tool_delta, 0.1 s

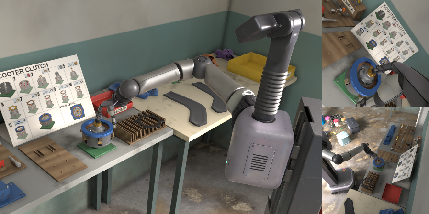R -138 768 1298, -1 100 0, -74 -1 67, 79, tips 13 -7 104, 20 84 105, 6 87 105, -8 34 53. Base. Camera 919, 5 47 88, 100 -10 0

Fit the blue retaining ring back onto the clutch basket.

R500522494500500500501t500496499i500505499m500503499r500500501 B500500500
